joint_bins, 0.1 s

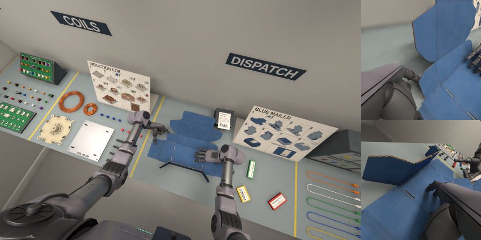R joints 3 -5 75 31 -86 -102, 341 -140 856, -3 -2 -100, -15 99 -1, 96, tips 15 -38 107, 29 132 105, 5 135 104, -19 133 102, -45 124 83. L joints 11 8 68 47 -83 -16, 389 191 903, -59 -45 -67, -80 44 40, 71, tips 15 12 123, 26 -105 124, 5 -44 75, -11 -40 66, -27 -38 60. Torso joints 701. Base. Camera 214 15 1788, 35 10 -93, 28 -96 0

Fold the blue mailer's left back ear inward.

128 128 128 128 128 128 255 128 128 128 128 128 128 128 128 128 128 128 128 128 128 128 128 128 128 127 127 129 190 128 128 128 128 128 128 128 128 128 128 128 128 128 128 128 128 128 128 128
